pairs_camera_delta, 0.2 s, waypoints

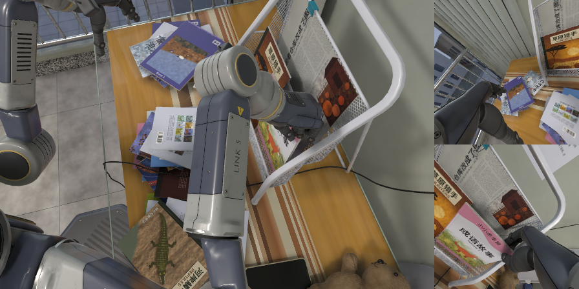R 146 -17 578, 15 59 80, 94 -33 7, 0, tips 15 45 122, 24 60 124, 7 59 124, -10 43 56, -22 41 51. L -219 -245 655, 3 42 91, -52 78 -35, 96, tips 15 12 123, 21 -106 124, 4 -106 125, -13 -107 122, -28 -104 102. Camera 851, -4 -42 -91

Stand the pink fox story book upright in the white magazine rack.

R: position x=-4 y=+8 z=+18 rotation rx=-3.0 ry=+0.9 rz=-0.9 thumb thumb_x=-1 thumb_y=+25 thumb_z=-15 index index_x=-2 index_y=-14 index_z=-6 middle middle_x=-1 middle_y=-13 middle_z=-6 ring ring_x=+0 ring_y=+0 ring_z=+0 little little_x=+0 little_y=+0 little_z=+1 | L: position x=+0 y=+0 z=+0 rotation rx=+0.0 ry=+0.1 rz=+0.0
